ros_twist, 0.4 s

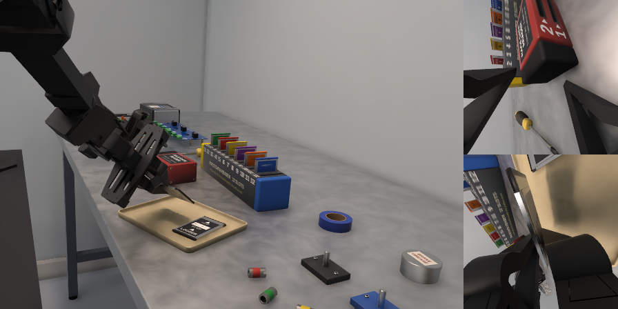R 402 16 54, 64 39 -66, -60 -28 -75, 4. L 485 301 38, 65 -62 -44, -29 33 -90, 66. Camera 158 -710 326, 45 85 -25, 89 -45 6

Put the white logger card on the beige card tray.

right_twist: {linear: {x: 0.005, y: 0.028, z: -0.061}, angular: {x: 0.06, y: 0.01, z: 0.04}}
right_gripper: {position: 0.000}
left_twist: {linear: {x: -0.074, y: 0.082, z: 0.141}, angular: {x: -0.04, y: 0.02, z: 0.05}}
left_gripper: {position: 0.066}
